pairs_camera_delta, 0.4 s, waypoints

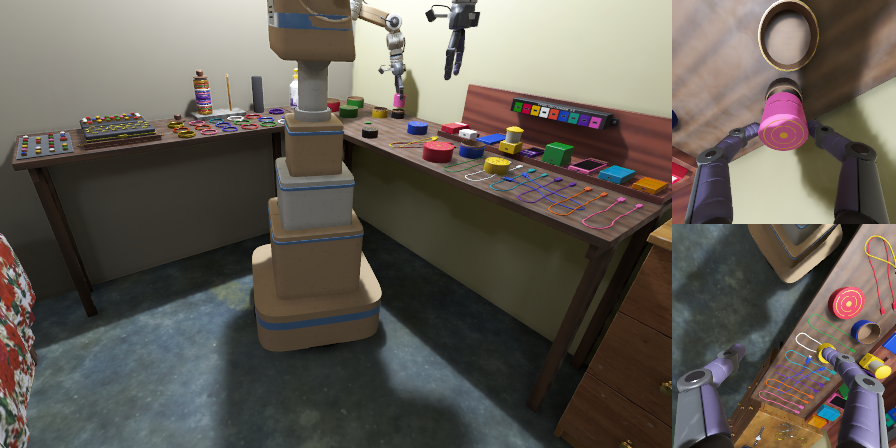R 298 -390 938, -2 87 49, 45 -43 78, 89, tips 0 -53 146, 0 53 146. L 301 -605 1726, 18 86 49, -4 -49 87, 51, tips 0 34 146, 0 -34 146. Base. Camera 1142, 3 -87 -49

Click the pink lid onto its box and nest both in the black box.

R: position x=+0 y=+0 z=+0 grip=+1 thumb thumb_x=+0 thumb_y=+0 thumb_z=+0 index index_x=+0 index_y=+0 index_z=+0 | L: position x=+0 y=+3 z=+2 rotation rx=+0.0 ry=+0.0 rz=+0.1 grip=-15 thumb thumb_x=+0 thumb_y=-6 thumb_z=-1 index index_x=+0 index_y=+9 index_z=-2 | base forward=+0 left=+0 turn_left=+0.0
